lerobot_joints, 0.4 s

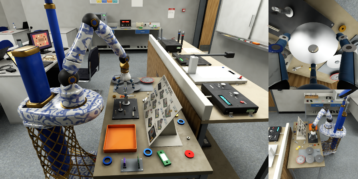R joints -50 26 -5 119 3 34 -58, 335 284 925, 1 0 -100, -19 98 0, 133, tips 0 -75 148, 65 38 148, -63 36 149. Torso joints 576. Base. Camera 557 -789 1512, -12 87 -47, 99 14 0
{"j1.pos": -49.9, "j2.pos": 26.2, "j3.pos": -4.6, "j4.pos": 119.5, "j5.pos": 3.5, "j6.pos": 34.1, "j7.pos": -58.1, "grip.pos": 93, "thumb_x.pos": 0.0, "thumb_y.pos": -74.9, "thumb_z.pos": 147.7, "index_x.pos": 64.9, "index_y.pos": 38.0, "index_z.pos": 148.3, "middle_x.pos": -63.3, "middle_y.pos": 36.5, "middle_z.pos": 148.9, "t1.pos": 576.3, "forward.pos": 0.0, "left.pos": 0.0, "turn_left.pos": 0.0}

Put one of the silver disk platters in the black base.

{"j1.pos": -45.9, "j2.pos": 28.7, "j3.pos": -4.5, "j4.pos": 120.2, "j5.pos": 3.4, "j6.pos": 31.0, "j7.pos": -62.0, "grip.pos": 83, "thumb_x.pos": 0.0, "thumb_y.pos": -62.3, "thumb_z.pos": 150.1, "index_x.pos": 48.4, "index_y.pos": 27.7, "index_z.pos": 152.2, "middle_x.pos": -48.3, "middle_y.pos": 28.5, "middle_z.pos": 151.9, "t1.pos": 576.3, "forward.pos": 0.0, "left.pos": 0.0, "turn_left.pos": 0.0}
